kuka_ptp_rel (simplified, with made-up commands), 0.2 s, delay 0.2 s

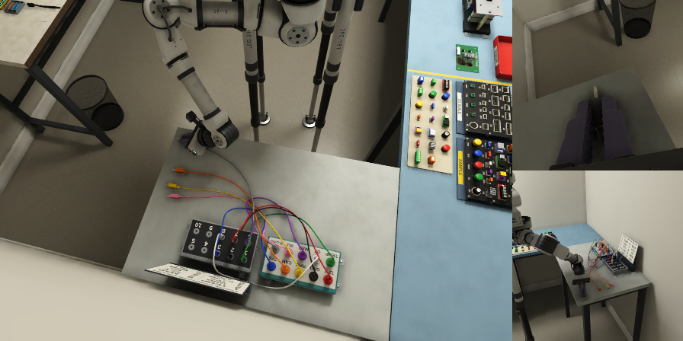R joints 87 104 -130 128 -129 98 157, 456 -369 15, -24 -76 -60, -95 31 -1, 11. Torso joints 661. Base. Camera 967 -36 952, -39 -7 -92, -6 100 -5

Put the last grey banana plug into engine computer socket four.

PTP_REL {A1 2.64, A2 1.77, A3 6.34, A4 -0.42, A5 5.93, A6 -3.59, A7 -3.29}
GRIP(0.0)
